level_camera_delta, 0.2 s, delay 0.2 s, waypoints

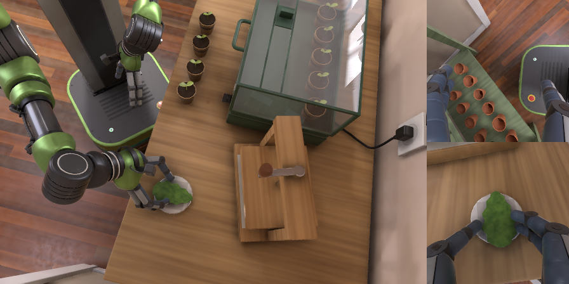R -61 706 124, 62 74 -25, -25 -12 -96, 46, tips 0 -32 145, 12 27 146, -12 34 147. L -209 842 469, -21 88 -42, -50 27 82, 126, tips 0 75 145, 12 -74 147, -12 -74 147. Camera 1593, 7 94 33, 100 -8 0

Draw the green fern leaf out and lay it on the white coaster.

R501499500500500500507t500496500i500504500m500504500 L500500500500501500500
